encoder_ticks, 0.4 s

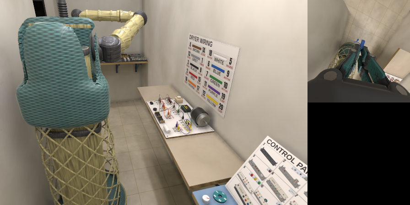R joints 108 30 88 116 107 90 73, 590 27 1278, 1 1 -100, 22 -98 0, 7. Torso joints 806. Base. Camera -1115 -266 1589, 88 -17 -45, -18 -98 3
3280,2390,3053,3366,3265,3067,2879,7,806,0,0,2048

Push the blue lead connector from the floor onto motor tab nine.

3331,2393,3091,3316,3332,3128,2829,5,806,0,0,2048
